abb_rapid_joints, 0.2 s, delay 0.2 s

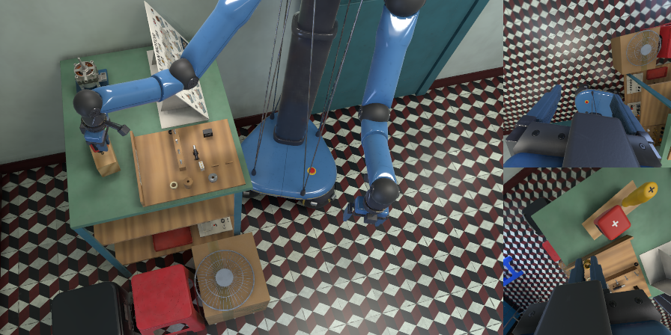R joints 42 45 69 -4 -111 41, 521 -629 235, 1 -10 -100, -100 -9 0, 15. L joints 2 28 81 0 -109 -2, 595 232 130, 0 0 -100, 0 -100 0, 94. Torso joints 742. Base. Camera 1103 -108 1356, -46 -3 -89, -15 99 4
T_ROB_R: MoveAbsJ [41.8,45.4,69.4,-4.0,-110.6,41.4], vmax, fine, tool0;
T_ROB_R: g_MoveTo 14.8;
T_ROB_L: MoveAbsJ [1.8,28.0,81.3,0.0,-109.3,-1.8], vmax, fine, tool0;
T_ROB_L: g_MoveTo 94.0;
Set_torso [741.9];
Set_base [0.0,0.0,0.0];

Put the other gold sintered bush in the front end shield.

T_ROB_R: MoveAbsJ [49.9,50.8,66.5,-3.5,-112.7,33.4], vmax, fine, tool0;
T_ROB_R: g_MoveTo 0.0;
T_ROB_L: MoveAbsJ [1.8,28.0,81.4,0.0,-109.4,-1.8], vmax, fine, tool0;
